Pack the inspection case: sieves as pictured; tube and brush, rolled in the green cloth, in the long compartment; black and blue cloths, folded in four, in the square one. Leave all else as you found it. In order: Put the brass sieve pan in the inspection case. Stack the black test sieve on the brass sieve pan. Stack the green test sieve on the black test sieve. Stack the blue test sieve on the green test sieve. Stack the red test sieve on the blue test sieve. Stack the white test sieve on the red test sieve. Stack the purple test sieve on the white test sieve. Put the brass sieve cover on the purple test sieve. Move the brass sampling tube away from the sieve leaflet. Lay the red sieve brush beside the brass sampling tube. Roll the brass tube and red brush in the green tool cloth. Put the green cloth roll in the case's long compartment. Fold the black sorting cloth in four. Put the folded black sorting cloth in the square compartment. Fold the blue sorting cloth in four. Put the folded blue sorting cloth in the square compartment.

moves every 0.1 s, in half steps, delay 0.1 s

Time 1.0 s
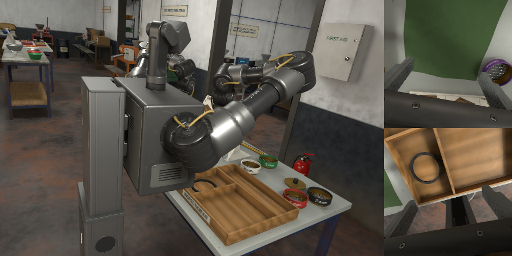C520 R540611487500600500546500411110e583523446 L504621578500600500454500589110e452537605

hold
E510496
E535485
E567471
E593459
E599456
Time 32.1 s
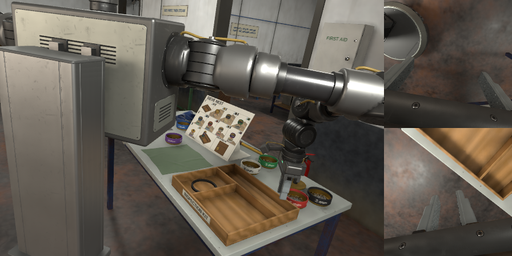C520 R589619436500600500512500599028e606525381 L379619510500600500478500597110e328522515

R501502504 B500500578
L500500500 B500500578
B500500575
B500500570
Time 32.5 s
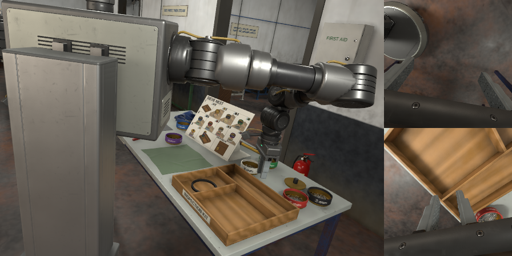C520 R579620467499600500490500600028e608525416 L358619494500600500457501590110e307522486

B500500560
R502500499 B500500547
L504500503 B500500535
R504500498 B500500520
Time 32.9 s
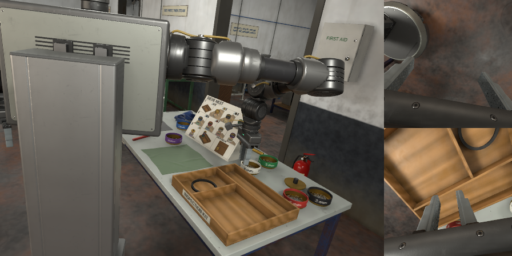C520 R567619487500600500474500597028e604525444 L345619478501600500443501582110e295522460

B501500508
R503500497 L503498501 B505500501
B512500500
B519500502
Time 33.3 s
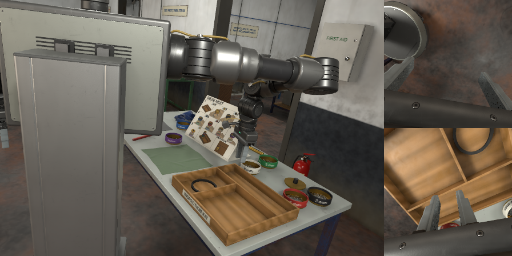C520 R566619491500600500472500596028e602525451 L344619477500600500441500581110e293522457

B527500504
B533500506
B540500506
B545500507
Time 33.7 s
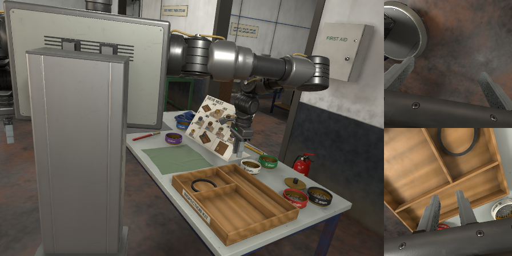C520 R564619504500600500471500596028e601525461 L342619487500600500440500580110e292522465

B551500508
B556501510
L499502503 B561501511
B565501511
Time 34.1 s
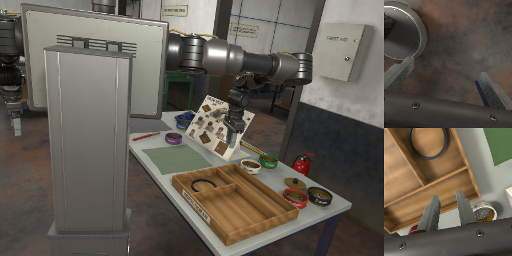C520 R559619528499600500468500595028e597525485 L337619505500600500438500578110e288522481

B569500509
B572501511
B574501512
B577501513
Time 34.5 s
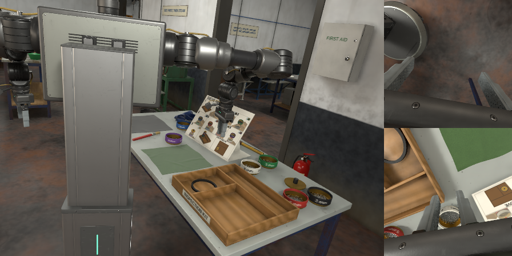C520 R550619564499600500465500594028e590525526 L330619533500600500435500576110e281522509

B578501511
B578501513
B577501512
B578501511
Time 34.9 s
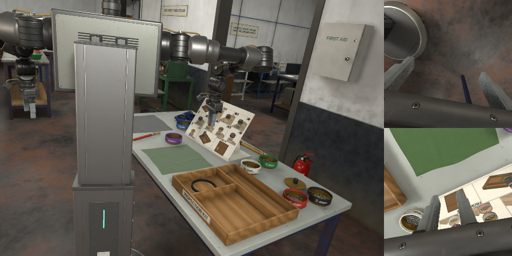C520 R542619595500600500462500593028e584525553 L322619557501600500433501574110e275522528

B575501512
B572501512
B571501511
B567501510
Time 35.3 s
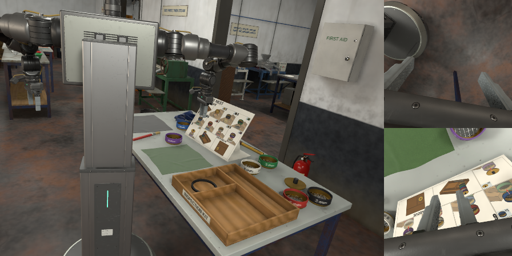C520 R530620632500600500459500591028e572525597 L312619586501600500430501572110e266522559

B564501510
B558500509
B554500508
B548500508
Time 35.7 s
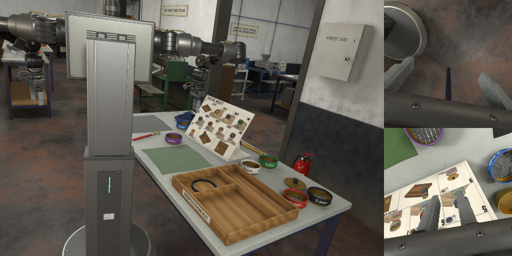C520 R522619655500600500457500590028e566525618 L305619605501600500429501570110e260522574

B544500509
B536500506
B529500505
B523500504
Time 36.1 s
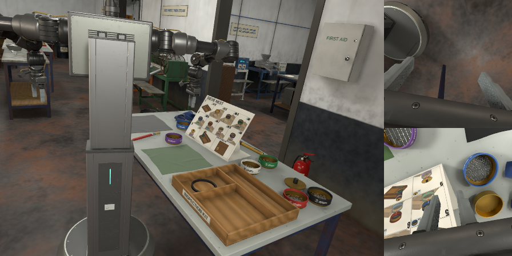C520 R515620674500600499455500589028e560525639 L300619619501600500427501569110e255522588

B516500503
B510500502
hold
hold
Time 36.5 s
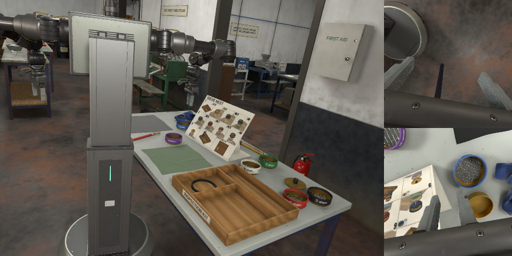C520 R513620680500600500454500589028e557525647 L297619624501600500427501568110e252522594

hold
hold
hold
hold
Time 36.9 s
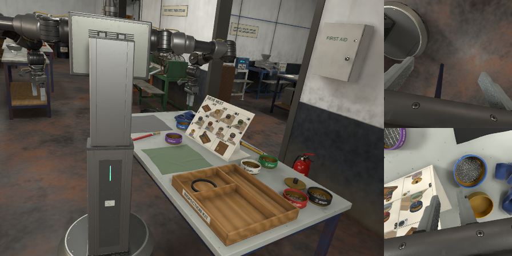C520 R513619680500600500454500589028e557525647 L298619623501600500427500568110e252522594

R499504521
R497506544
R496510573
R494514592
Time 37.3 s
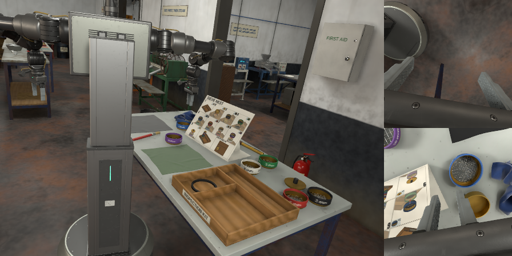C520 R513620687500600500454500589028e555526652 L298619623501600500427500568110e252522594

R495518606
R499522607
R513530602500498500500
R526538590502496500500
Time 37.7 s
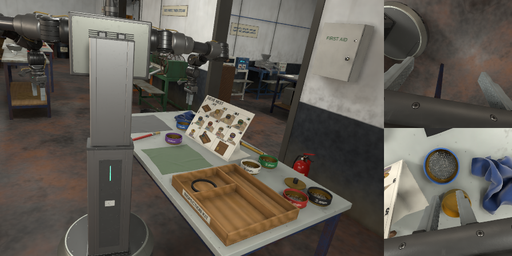C520 R513625707499600499454501589028e547529665 L298619624501600500427500568110e252522594

R542550579502494500500
R554560568502492500500
R557560555502492498500e469522534
R555554543502492498500
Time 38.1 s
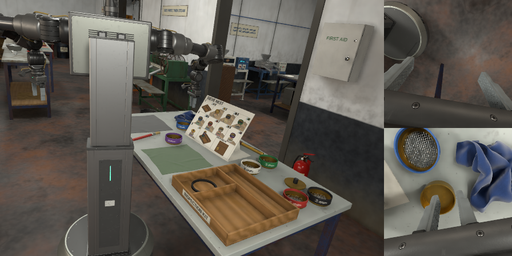C520 R522636721499600499450501586028e540534673 L298619623501600500427500568110e252522594

R544540531
R533530521502496500500
R519516510
R507506505
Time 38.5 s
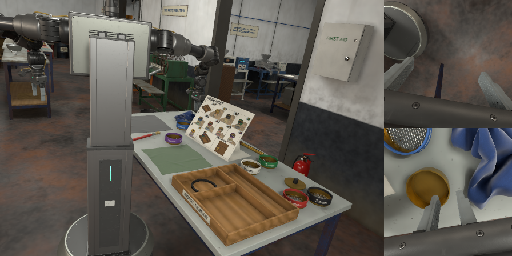C520 R528642726499600500447500585028e537537676 L298619624501600500427500568110e252522594

hold
hold
hold
R500514500
R502532500
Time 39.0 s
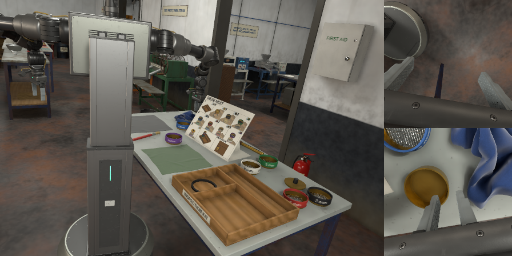C520 R529643726500600500447500585028e536538676 L298619623501600500427500568110e252522594

R502552500
R502564500
R500568500
R502562500
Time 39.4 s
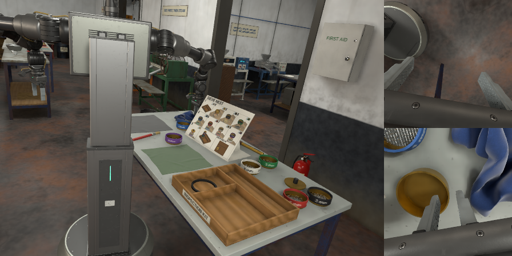C520 R529653726500600500447500585028e533543678 L298619623501600500427500568110e252522594

R500548500
R500532500
R500516500
R502506500
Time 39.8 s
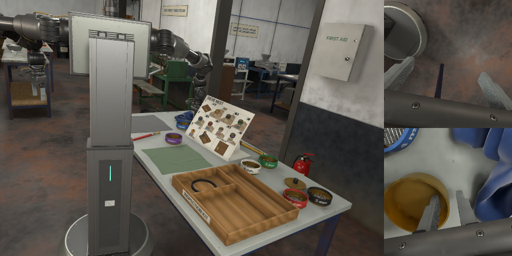C520 R529661726500600500447500585028e528550680 L298619623501600500427500568110e252522594

hold
hold
R500500500500500500472
hold
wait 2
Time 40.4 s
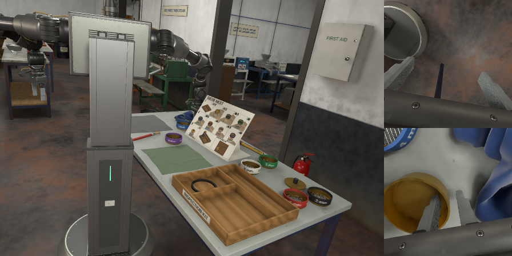C520 R529662726500600500447500585019e527551680 L298619623501600500427500568110e252522594

hold
hold
hold
hold
R498478502
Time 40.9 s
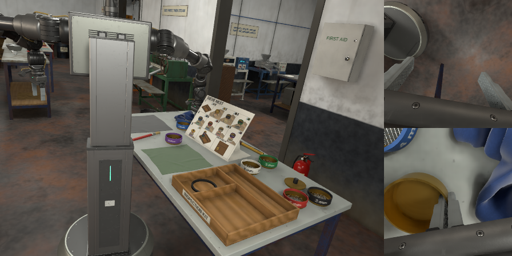C520 R529662726500600500447500585003e527551680 L298619623501600500427500568110e252522594

R497456505
R493426506
R484412500
R464412487
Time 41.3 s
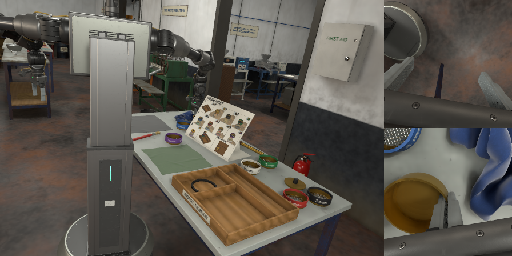C520 R528650727500600500447500585003e533543678 L298619624500600500427500568110e252522594

R443424474
R423438460e525460484
R415448449
R414456437
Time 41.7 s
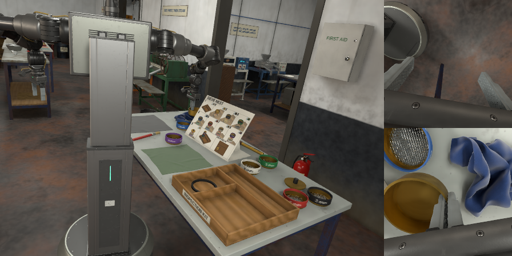C520 R517638722500600501447499585003e538536675 L298619623500600500427500568110e252522594

R419462430
R430468417498506500500
R438474407498512500500
R452482398498516500500
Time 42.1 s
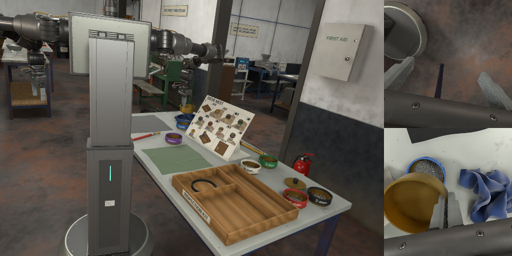C520 R501630706500600501450499587003e542533671 L298619624501600500427501568110e252522594

R462488394498516500500
R479494390498516500500
R492494393498518500500
R513496393498518500500
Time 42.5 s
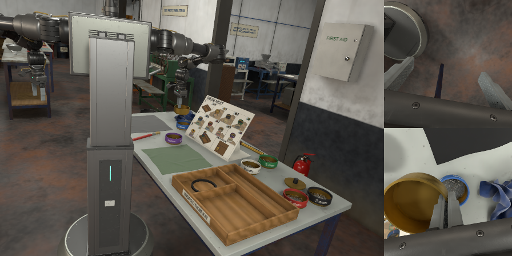C520 R496629685500600501460499592003e546533665 L298619624501600500427501568110e252522594

R528496397498518500500
R549498401498520500500
R563498406498520500500
R574500408498520500500
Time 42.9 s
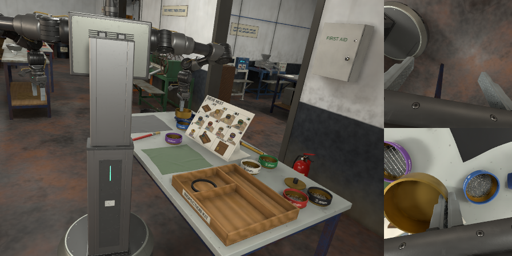C520 R504628666500600500473500596003e555529651 L298619624501600500427501568110e252522594

R576500409498518500500
R568498419500516500500
R558498432500514500500e524458406
R543498447500512500500e516472425
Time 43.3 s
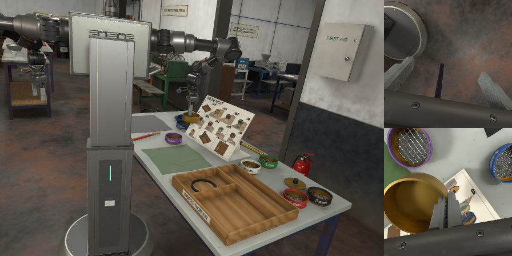C520 R517628650500600500484500599003e562519631 L298619623501600500427500568110e252522594

R531498462498508500500
R518498480
hold
R502500500
